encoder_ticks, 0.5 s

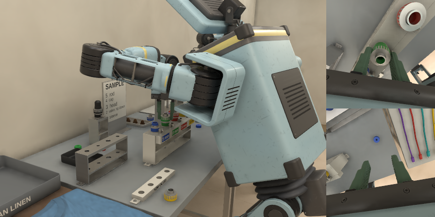R joints 135 64 -90 118 -75 101 -125, 423 -310 244, 0 0 -100, 0 -100 0, 44. L joints 129 31 -95 133 98 -84 44, 330 92 158, 0 0 -100, -84 -55 0, 37. Torso joints 404. Base. Camera -419 1001 501, 62 -74 -26, -76 -65 2
3583,2781,1023,3389,1193,3192,624,44,3516,2399,962,3559,3166,1095,2552,37,404,0,0,2048

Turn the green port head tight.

3580,2781,1021,3389,1191,3190,624,44,3476,2399,995,3559,3151,1061,1843,27,405,0,0,2048
